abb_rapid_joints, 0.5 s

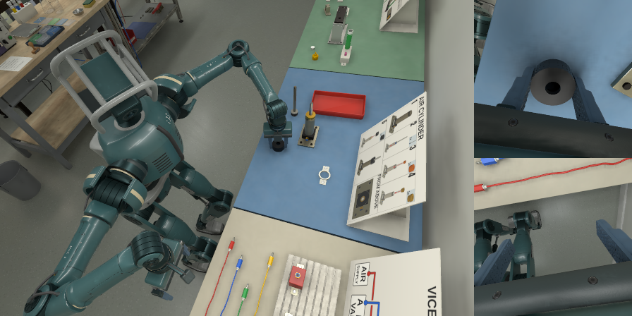R joints 154 87 -130 125 -73 109 -140, 303 -373 1045, 0 0 -100, 0 -100 0, 110. L joints 100 53 -112 105 -87 75 153, 451 251 876, 0 0 -100, 98 22 0, 50. Torso joints 356. Base. Camera 630 -493 1844, -28 53 -80, 95 29 -14
T_ROB_R: MoveAbsJ [154.4,87.5,-129.5,125.3,-73.1,108.7,-140.3], vmax, fine, tool0;
T_ROB_R: g_MoveTo 110.0;
T_ROB_L: MoveAbsJ [100.1,52.6,-111.8,104.9,-87.5,75.1,153.4], vmax, fine, tool0;
T_ROB_L: g_MoveTo 50.3;
Set_torso [355.7];
Set_base [0.0,0.0,0.0];

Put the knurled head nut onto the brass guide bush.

T_ROB_L: MoveAbsJ [107.8,53.6,-106.7,105.4,-80.6,84.9,159.5], vmax, fine, tool0;
T_ROB_L: g_MoveTo 40.3;
Set_base [0.0,0.1,0.0];
